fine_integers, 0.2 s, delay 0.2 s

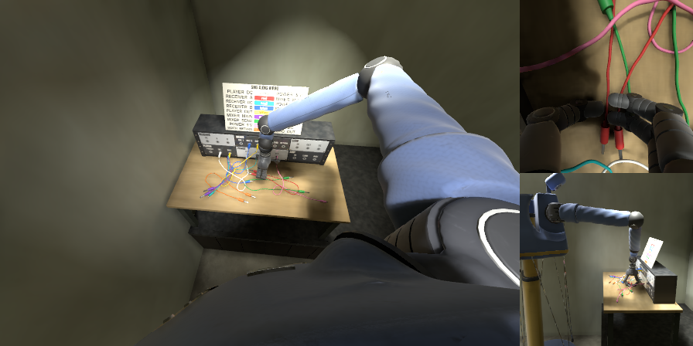R 717 -246 2, -2 3 -100, -80 61 3, 4, tips 0 -15 158, 15 12 160, -15 12 160. Head -19 53. Camera 125 -12 859, 57 -20 -80, -32 -95 1
71703,-24600,187,13922,-28083,-524,429,0,-1476,15796,1517,1158,15990,-1517,1249,15956,-3301,9246

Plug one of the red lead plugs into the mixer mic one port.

71655,-24641,-154,13916,-28081,-515,0,0,-992,15866,1517,550,15987,-1517,655,16046,-3282,9233
